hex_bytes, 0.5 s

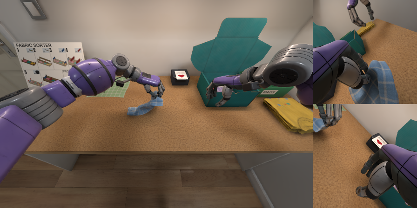R 240 300 314, -1 100 1, -34 -1 94, 32, tips 15 23 124, 21 71 125, 4 70 125, -13 71 122. L 4 353 396, 29 96 0, -96 29 0, 0, tips 16 -42 123, 21 -56 125, 4 -57 125, -12 -51 122. Base. Head 0 46. Camera 462, 0 72 70, 100 0 0

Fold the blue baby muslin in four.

800800800800800800AB2800800800800800800800800800800800800807689A9C7217F4808FFF800800800800800800800800800800800800800800800800800
